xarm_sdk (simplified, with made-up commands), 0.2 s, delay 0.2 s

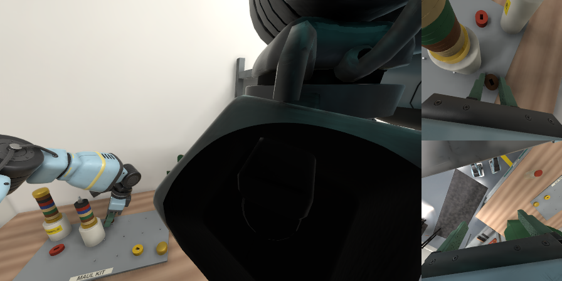R 298 12 373, 0 0 -100, 0 100 0, 110. L 444 574 24, -36 34 -87, 68 74 0, 30. Base. Camera 196 33 522, 88 34 -34, 36 -93 0
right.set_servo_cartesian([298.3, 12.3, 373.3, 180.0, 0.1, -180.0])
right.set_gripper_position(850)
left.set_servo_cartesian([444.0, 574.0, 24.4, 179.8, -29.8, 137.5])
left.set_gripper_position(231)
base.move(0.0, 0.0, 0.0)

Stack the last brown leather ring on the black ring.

right.set_servo_cartesian([298.5, 12.6, 373.3, 180.0, 0.1, -180.0])
left.set_servo_cartesian([450.4, 569.2, 67.0, 179.8, -29.8, 132.7])
left.set_gripper_position(137)
